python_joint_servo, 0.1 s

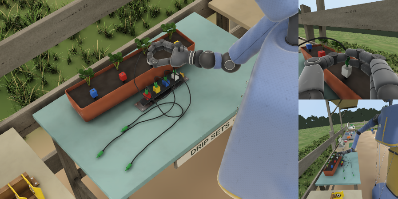R joints 37 62 -91 95 51 -5 151, 812 -409 170, 96 28 -2, 28 -96 4, 0, tips 0 -14 160, 15 2 160, -15 12 161. Torso joints 915. Base. Camera -219 844 1622, 44 -52 -73, -82 -56 -10
arm.servo_j([0.646, 1.081, -1.588, 1.662, 0.882, -0.094, 2.642])
arm.gripper.move(0.000)
arm.move_thumb(0.000, -0.014, 0.160)
arm.move_index(0.015, 0.002, 0.160)
arm.move_middle(-0.015, 0.012, 0.161)
torso.move(0.915)
base.move(0.000, 0.000, 0.000)

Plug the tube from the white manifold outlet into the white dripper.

arm.servo_j([0.643, 1.079, -1.588, 1.659, 0.885, -0.091, 2.642])
arm.move_thumb(0.000, 0.007, 0.145)
arm.move_index(0.015, -0.013, 0.149)
arm.move_middle(-0.015, -0.007, 0.150)
